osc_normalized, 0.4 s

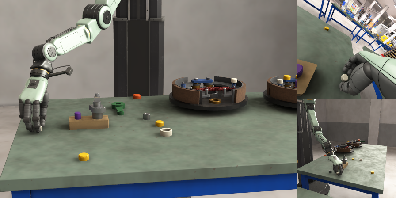R 769 -281 840, 0 0 -100, 99 -15 0, 36, tips 20 29 149, 31 84 150, 8 84 149, -13 48 79. Base. Camera 2291 193 1349, -96 -6 -26, -6 100 0

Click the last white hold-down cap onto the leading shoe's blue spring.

[0.001, 0.000, -0.003, 0.000, 0.000, 0.000, 0.53, -0.001, 0.036, 0.000, 0.000, -0.031, 0.000, 0.000, -0.020, -0.001, 0.000, 0.000, 0.000, 0.000, 0.000, 0.000]
